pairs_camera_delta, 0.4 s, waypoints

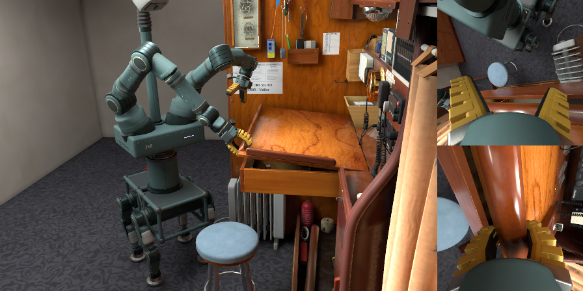R 109 7 1567, 76 64 7, 61 -68 -41, 39. L 87 -238 1942, -36 93 2, 60 21 77, 87. Camera 1410, -5 -94 -35

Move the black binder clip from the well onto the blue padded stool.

R: position x=+24 y=-94 z=-43 rotation rx=+0.0 ry=-0.5 rz=+1.8 grip=-39 | L: position x=+0 y=+0 z=+0 grip=+1
